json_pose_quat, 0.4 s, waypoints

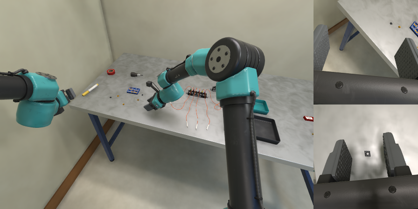R 682 -81 47, 35 63 -69, 88 -48 1, 46. L 579 293 247, 88 10 -47, 21 -96 18, 94. Camera 51 -14 655, 71 -13 -69, -17 -98 0
{"right": {"position": [0.682, -0.081, 0.047], "rotation": [0.197, -0.789, -0.473, -0.339], "gripper": 0.046}, "left": {"position": [0.579, 0.293, 0.247], "rotation": [0.023, 0.845, 0.137, 0.516], "gripper": 0.094}}

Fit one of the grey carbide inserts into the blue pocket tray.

{"right": {"position": [0.682, -0.076, 0.026], "rotation": [0.199, -0.788, -0.475, -0.338], "gripper": 0.040}}
